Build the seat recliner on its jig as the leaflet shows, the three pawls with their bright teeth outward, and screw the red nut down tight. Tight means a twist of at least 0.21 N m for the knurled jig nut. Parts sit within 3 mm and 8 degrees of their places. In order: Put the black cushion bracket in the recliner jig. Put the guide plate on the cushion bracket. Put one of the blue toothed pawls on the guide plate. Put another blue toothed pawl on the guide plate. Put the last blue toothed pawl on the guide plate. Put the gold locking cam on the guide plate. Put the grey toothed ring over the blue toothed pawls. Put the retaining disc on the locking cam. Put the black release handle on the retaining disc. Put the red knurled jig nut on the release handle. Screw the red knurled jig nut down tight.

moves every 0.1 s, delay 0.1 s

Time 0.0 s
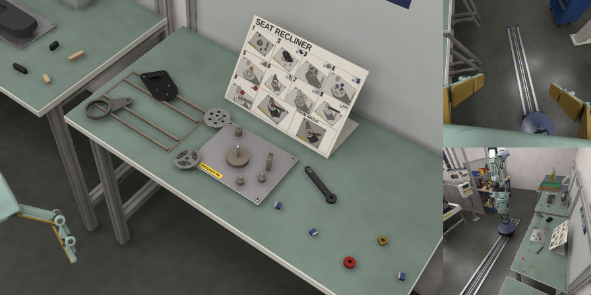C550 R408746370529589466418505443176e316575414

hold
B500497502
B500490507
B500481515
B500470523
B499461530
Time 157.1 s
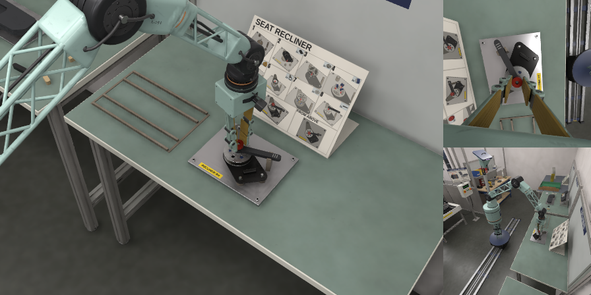C550 R513814521500600500417500445031e446651463

R500500501500542500500
R500500501501542500500
R500500501501541500500
R500500502500541500500
R501500502500542500500
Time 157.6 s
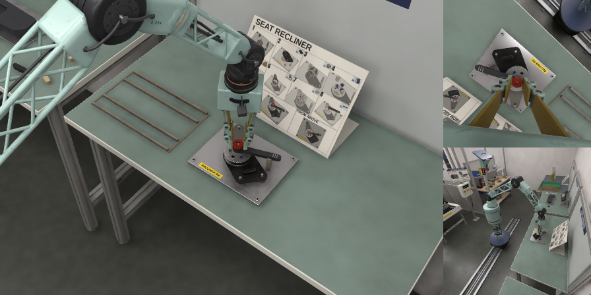C550 R513814521500600500402500518031e446651463

R501500502500542499500
R501500501501541499500
R501500501501541499500
R501500501501542499500
R501500501500542500500
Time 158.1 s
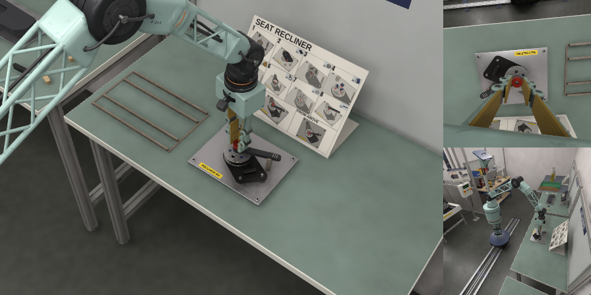C550 R512814521500600500442500582030e446651463

R501500501500541500500
R501500501500541500500
R501500501501542499500
R501500501500542499500
R501500501500541500500
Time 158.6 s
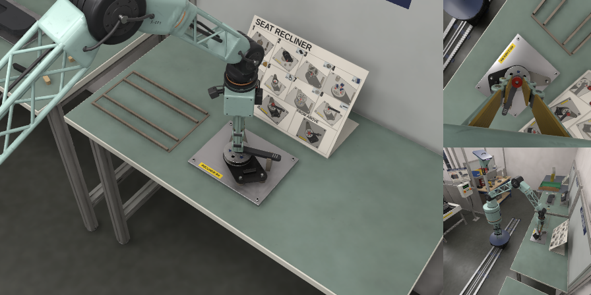C550 R512814521500600500516500599030e446651463

R501500500500541500500
R501500500500541500500
R501500500500542499500
R501500500500542499500
R501500500500541500500
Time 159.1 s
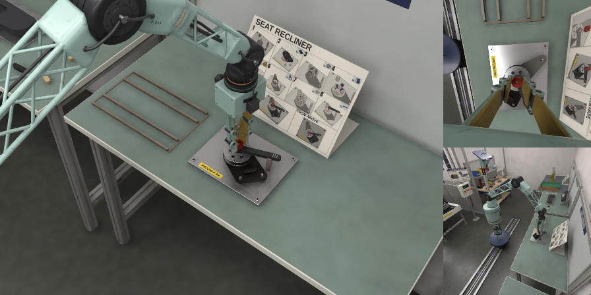C550 R512814521500600500580500560030e446651463

R501500500501541500500
R501500500501542500500
R501500500500542500500
R501500500499541500500
R500500500500541500500
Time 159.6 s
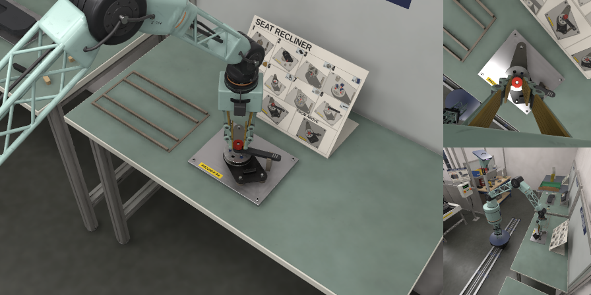C550 R513814521500600500599500488030e447651463

R500500500500541499500
R500500500500531499500
R500500500500514500500
R500500500500503500500
hold
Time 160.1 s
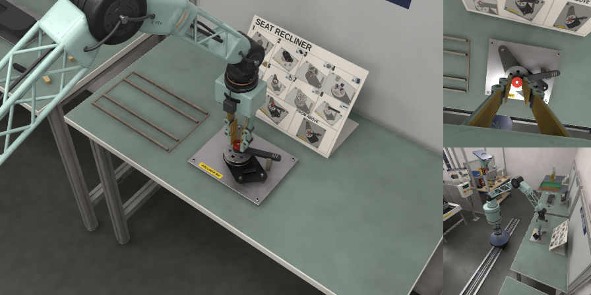C550 R513815521500600500581500441030e446652463

R500500500500500500510
R500500500500500500508
hold
hold
hold
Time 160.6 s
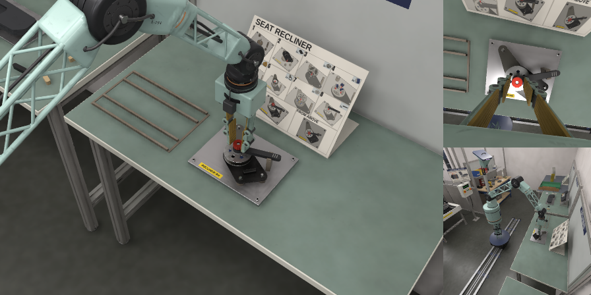C550 R513815521500600500581500441039e446651463

R500500500500489500500
R500500500500473500500
R500500500500462500500
R500500500500459500500
R500500500500459500500
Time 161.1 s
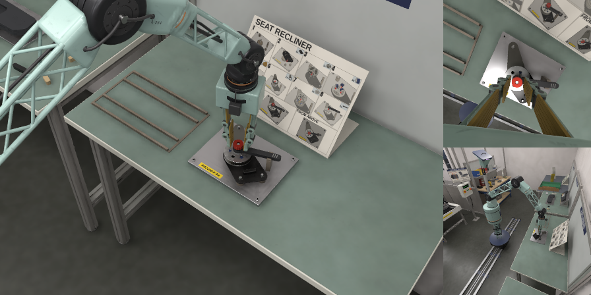C550 R513815521500600500598500478039e446651463

R500500500500459500500
R500500500500459500500
R500500500500459500500
R500500500500460500500
R500500500500459500500
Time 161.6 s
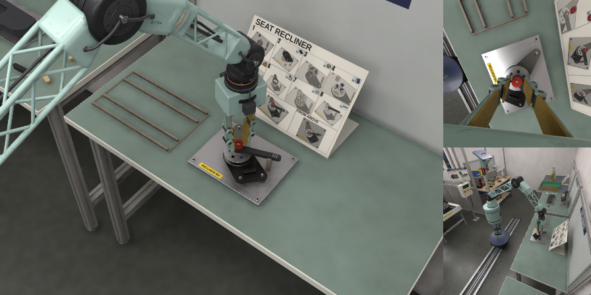C550 R513814521500600500586500551039e446651463

R500500500500459500500
R500500500500459500500
R500500500500459500500
R500500500500459500500
R500500500500460500500
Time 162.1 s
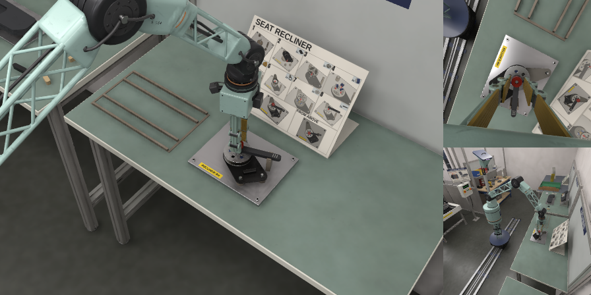C550 R513814521500600500527500596039e446651463

R500500500500460500500
R500500500500459500500
R500500500500459500500
R500500500500459500500
R500500500500459500500
